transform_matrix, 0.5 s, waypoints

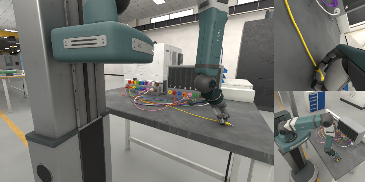R 449 302 -1, 40 -15 -90, 37 93 0, 1, tips 17 34 107, 19 57 108, 6 43 74. Base. Camera 261 -334 260, -34 92 -20, 94 35 0
matrix: -0.839 0.369 0.399 0.449 0.335 0.929 -0.155 0.302 -0.428 0.004 -0.904 -0.001; gripper: 0.001; thumb: 0.017 0.034 0.107; index: 0.019 0.057 0.108; middle: 0.006 0.043 0.074
base: 0.000 0.000 0.000

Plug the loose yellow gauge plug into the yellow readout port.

matrix: -0.842 0.367 0.396 0.447 0.332 0.930 -0.158 0.300 -0.426 -0.001 -0.905 0.003; gripper: 0.000; thumb: 0.019 0.043 0.102; index: 0.021 0.048 0.103; middle: 0.006 0.043 0.069
